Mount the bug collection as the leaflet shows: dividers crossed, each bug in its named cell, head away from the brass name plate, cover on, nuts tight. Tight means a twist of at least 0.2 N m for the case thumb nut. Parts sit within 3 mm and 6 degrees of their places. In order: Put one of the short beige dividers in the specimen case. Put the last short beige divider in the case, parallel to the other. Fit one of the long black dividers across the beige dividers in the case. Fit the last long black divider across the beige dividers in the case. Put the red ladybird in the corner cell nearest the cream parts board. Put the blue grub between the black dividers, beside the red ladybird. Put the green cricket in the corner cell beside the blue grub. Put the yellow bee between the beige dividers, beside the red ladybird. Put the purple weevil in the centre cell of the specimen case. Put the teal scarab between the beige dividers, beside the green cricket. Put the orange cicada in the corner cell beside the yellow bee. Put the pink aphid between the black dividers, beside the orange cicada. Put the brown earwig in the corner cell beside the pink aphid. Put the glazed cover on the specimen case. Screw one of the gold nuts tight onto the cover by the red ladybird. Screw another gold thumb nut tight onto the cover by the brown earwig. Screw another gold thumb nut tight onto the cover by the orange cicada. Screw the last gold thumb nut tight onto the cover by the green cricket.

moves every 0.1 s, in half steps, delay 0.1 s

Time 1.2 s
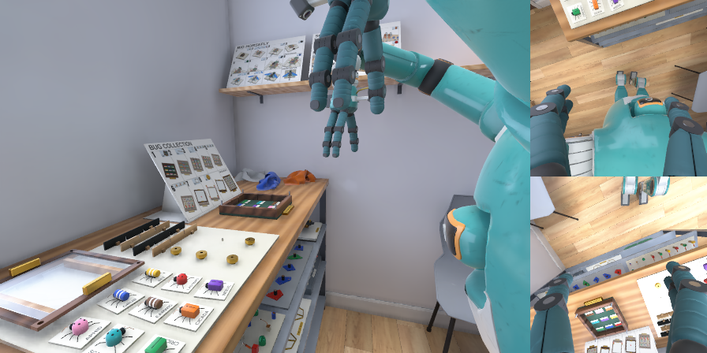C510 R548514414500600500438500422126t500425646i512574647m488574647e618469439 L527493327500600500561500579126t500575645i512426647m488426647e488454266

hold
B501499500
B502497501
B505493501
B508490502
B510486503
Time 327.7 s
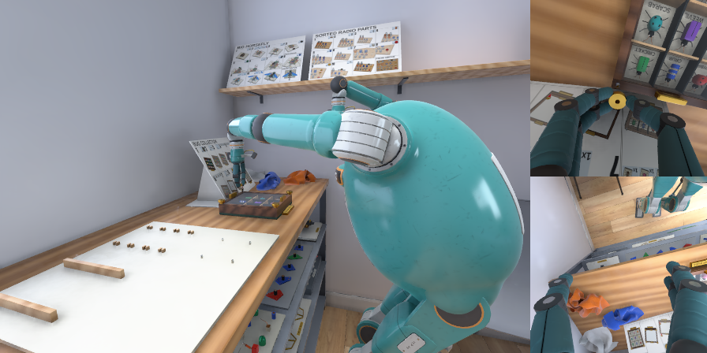C510 R580514546500600501448501414126t500425646i512574647m488574647e647484560 L470556522501600499485499401016t500517645i512484646m488485647e501499455

L500500500
L506500499
L510502499
L510504499502500500500
L510504499
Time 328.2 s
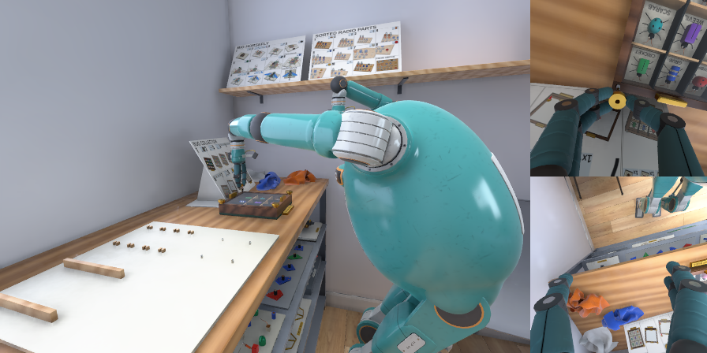C510 R580514546500600501448501414126t500425646i512574647m488574647e648484560 L471556522500600499485500401016t500517645i512484646m488485647e500499453

L510502497500500498500
L508504499500500498500
L504506500
L500508500
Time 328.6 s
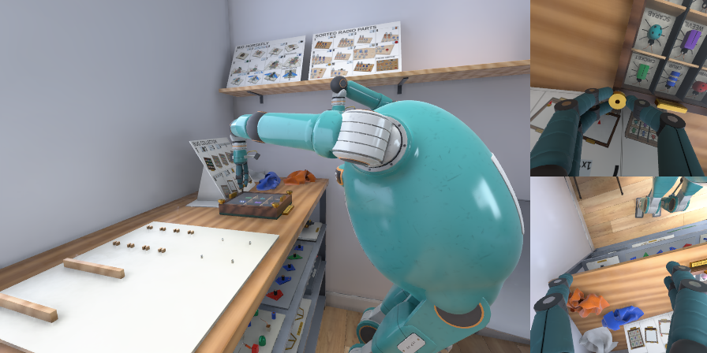C510 R580514546500600501448501415126t500425646i512574647m488574647e648484560 L473557522501600500485500401016t500517645i512484646m488485647e497498451

L500508500
L500510500
L500510500
L500508500
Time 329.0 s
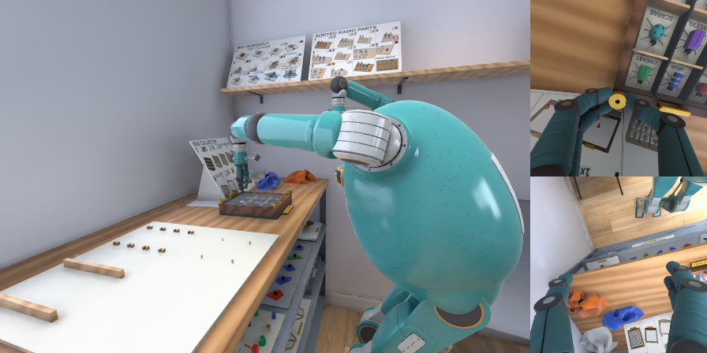C510 R580514546500600501448501415126t500425646i512574647m488574647e648484560 L473559522501600500485500401016t500517645i512484646m488485647e497499451

L500504500
L500502500
L500502500
L500504500
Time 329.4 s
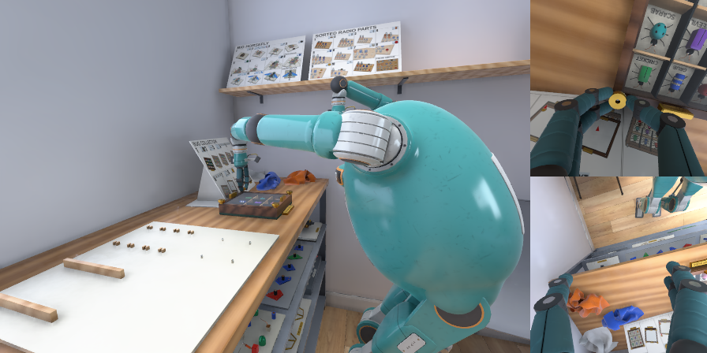C510 R580514546500600501448501414126t500425646i512574647m488574647e648484560 L473560522501600500485500401016t500518645i512484646m488485647e497500451

hold
L500500500
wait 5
L498500500500512500500
L498500500500528500500
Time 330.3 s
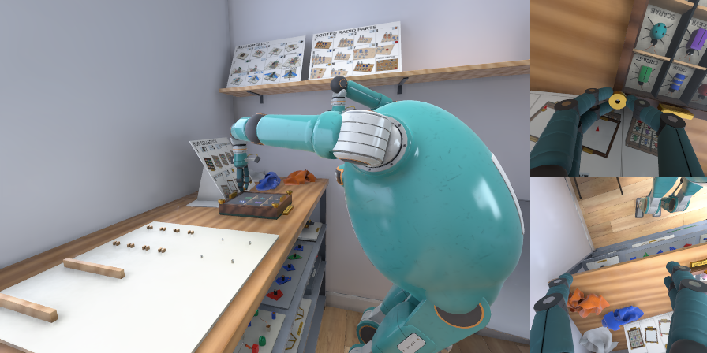C510 R580514546500600501448501414126t500425646i512574647m488574647e648484560 L473560522501600500484500401016t500518645i512484646m488485647e497500451

L498500500500560500500
L498500500500590500500
L498500500500602502500
L498502502500604502500
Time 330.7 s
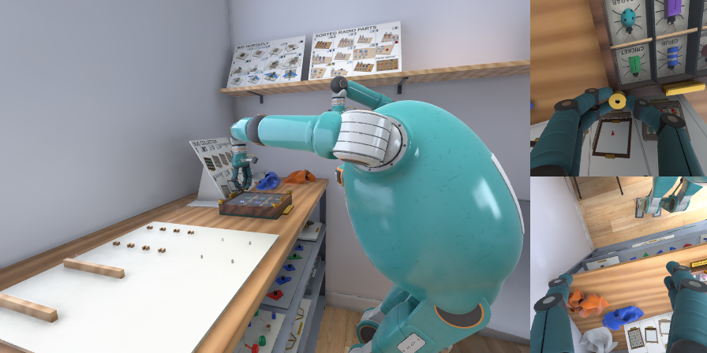C510 R580514546500600501448501415126t500425646i512574647m488574647e648484560 L473560522502600500445501416016t500517645i512484646m488485647e497501452

L498502502500606500500
L498500502500606500500
L498500502500606502500
L498502502502606502500
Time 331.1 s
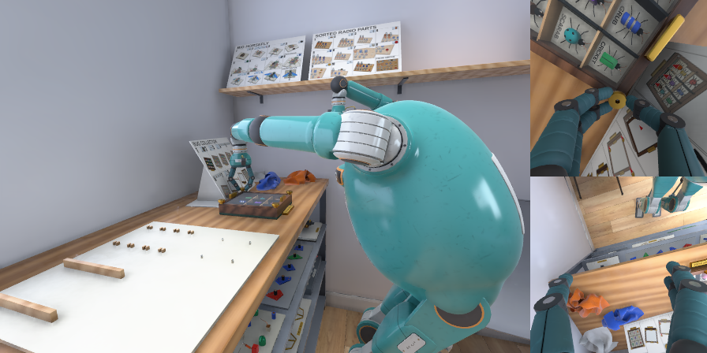C510 R580514546500600501448501414126t500425646i512574647m488574647e648484560 L473560522501600499402501480016t500517645i512484646m488485647e499501453

L498502502502606500500
L498500502500606500500
L500502502500606502500
L500502502500606502500
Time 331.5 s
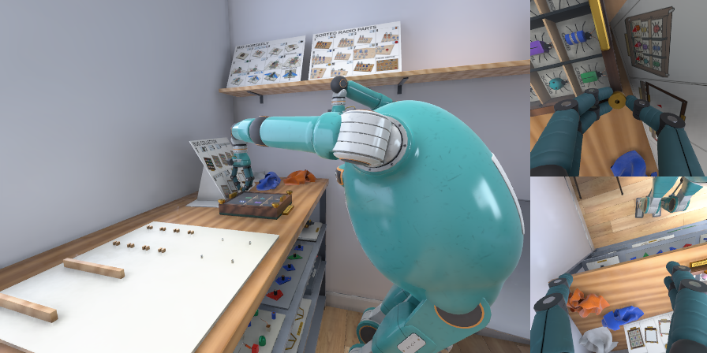C510 R580514546500600501448501414126t500425646i512574647m488574647e648484560 L473560522500600499423501564016t500517645i512484646m488484647e499501453

L500500502500606502500
L500502502500606502500
L500502502502606500500
L500500500502606500500
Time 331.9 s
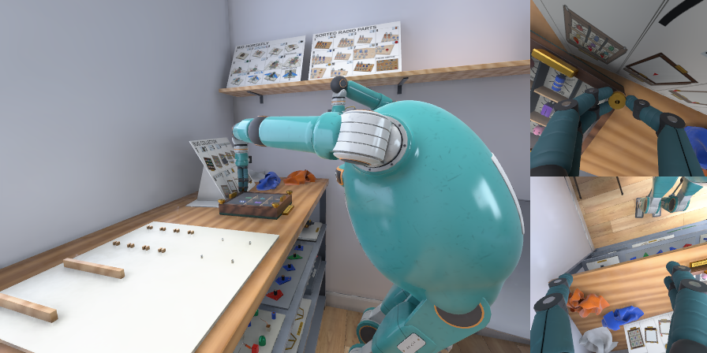C510 R580514546500600501448501414126t500425646i512574647m488574647e647484560 L474560523499600499492501600016t500517645i512484646m488484647e498501453

L500502500500606502500
L500502500500606502500
L500502500500606500500
L500502500500606500500
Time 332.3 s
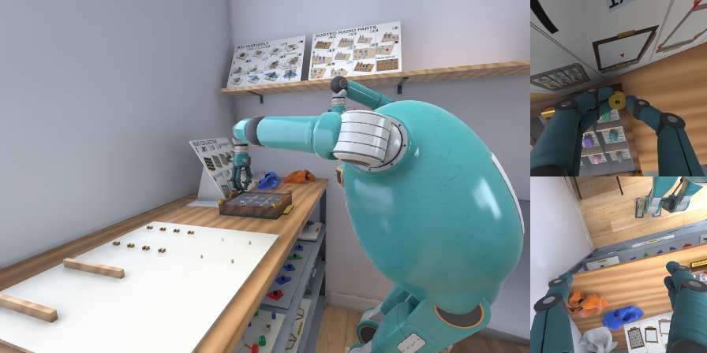C510 R580514546500600501448501414126t500425646i512574647m488574647e648484560 L474560522498600500566501575016t500517645i512484646m488485647e497501451

L500502500502606500500i500512495m500512496
L500502500502606500500
L500502500500606500500
L500502500500606500500
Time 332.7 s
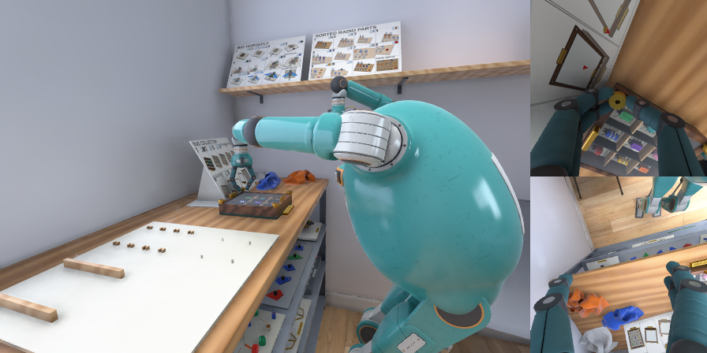C510 R580514546500600501448501414126t500425646i512574647m488574647e648484560 L474560522499600501600500506016t500517645i512484646m488485647e495502450

L500502500500606500500
L498502498500606502500
L498502500500606502500
L498502500500600500500
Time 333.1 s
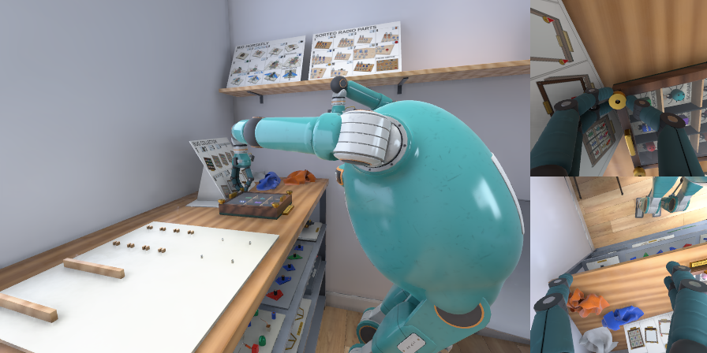C510 R580514546500600501448501415126t500425646i512574647m488574647e648484560 L474560522500600501580501440016t500517645i512484646m488485647e495502450

L498502500500562500500
L500502500500522500500
hold
hold
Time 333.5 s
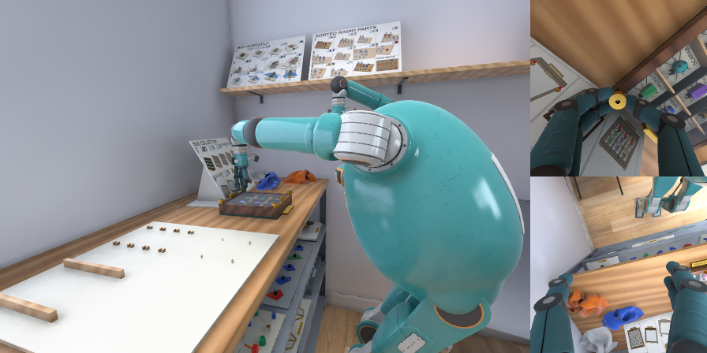C510 R580514546500600501448501414126t500425646i512574647m488574647e648484560 L474560522501600501544501410016t500518645i512485646m488485647e495502450

L500500500500498500500t500493497i500506498m500506498
L500500500500494500500t500501500i500501500m500501500
L500500500500486500500t500501500i500499500m500499500
L500500500500472498500t500502500i500497500m500497500
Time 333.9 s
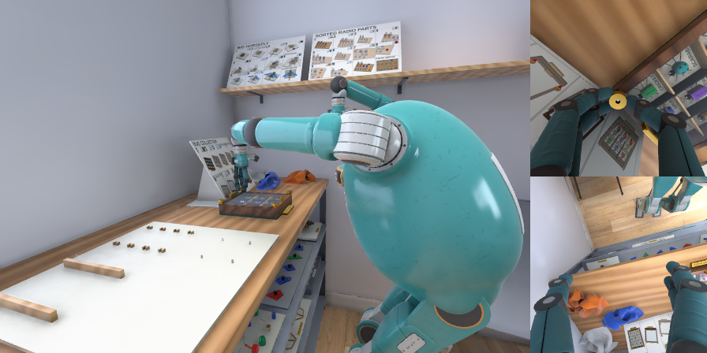C510 R580514546500600501448501414126t500425646i512574647m488574647e648484560 L474560522500600501547501412018t500519645i512484646m488484647e495502450

L500500500500440498500t500503500i500496500m500496500
L502500502500410500500t500504500i500496500m500496500
L500500502500398500500
L500500502500394500500t500501500i500498500m500497500
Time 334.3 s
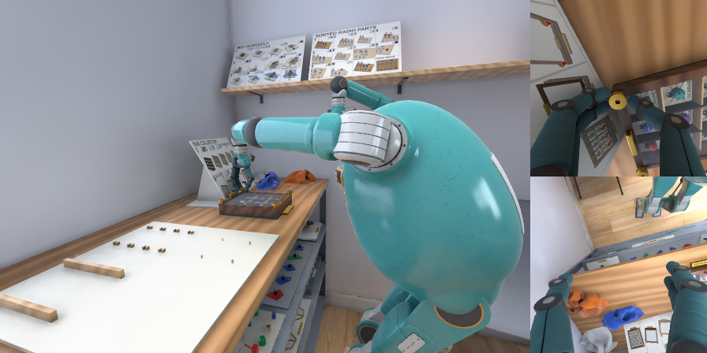C510 R580514546500600501448501414126t500425646i512574647m488574647e648484560 L474560522500600501578500438025t500522645i512480646m488480647e495502450

L500500502500394500500
L502498502500394500500i500499500
L500498502500394498500i500499500
L500500502500394498500
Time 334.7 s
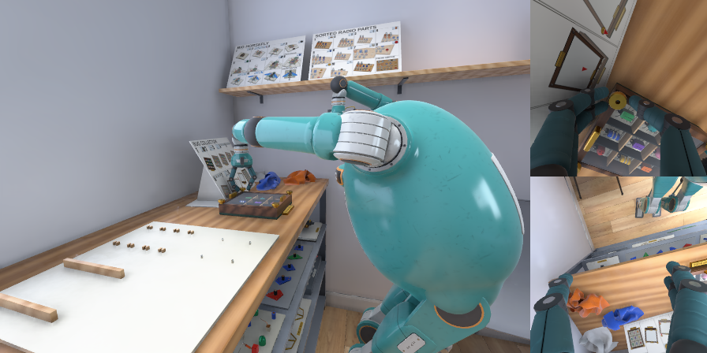C510 R580514546500600501448501414126t500425646i512574647m488574647e648484560 L474560522499600501597501522029t500523645i512478646m488478647e495502450

L498500502500394500500
L498500502500394500500
L498500500500394500500
L498500500500394500500
